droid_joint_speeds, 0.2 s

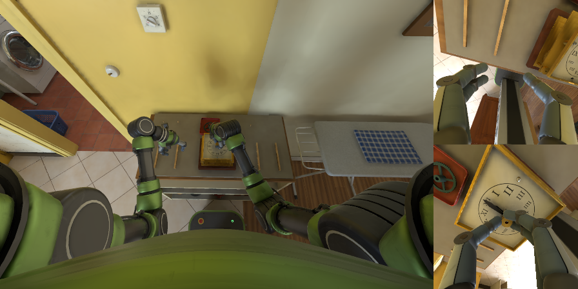R joints -25 4 100 10 -66 165, 507 -5 163, 0 0 -100, -78 -63 0, 7, tips 0 -15 144, 12 5 144, -12 14 146. L joints 10 -3 117 42 -108 106, 440 209 214, 0 0 -100, 18 -98 0, 60, tips 0 39 146, 12 -38 147, -12 -38 146. Torso joints 817. Base. Head 0 63. Camera 98 0 953, 45 0 -89, 0 -100 0

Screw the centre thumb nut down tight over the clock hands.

[0.00, 0.00, 0.00, 0.00, 0.00, 0.00, 1.00, 0.000, 0.009, -0.005, 0.000, 0.001, 0.007, 0.000, -0.006, 0.001, 0.00, 0.00, 0.00, 0.00, 0.00, 0.00, 0.52, 0.000, 0.000, 0.000, 0.000, 0.000, 0.000, 0.000, 0.000, 0.000, 0.000, 0.000, 0.000, 0.00, 0.00, 0.00]
